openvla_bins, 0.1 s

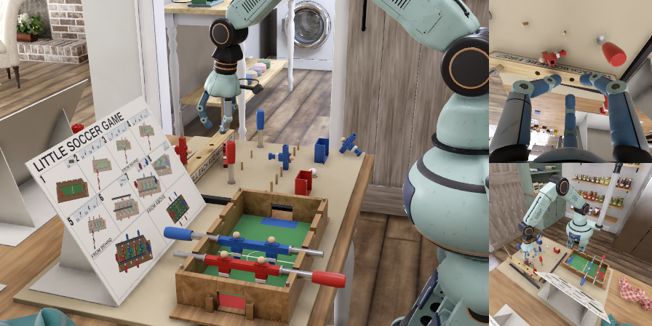R -67 -101 1565, -12 88 46, -60 31 -74, 34, tips 0 -25 147, 22 12 147, -22 12 147. Base. Camera 661, -2 -92 -39

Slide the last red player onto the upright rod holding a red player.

129 128 136 129 111 114 61 128 128 128 128 128 128 128 128 128 128 128 128
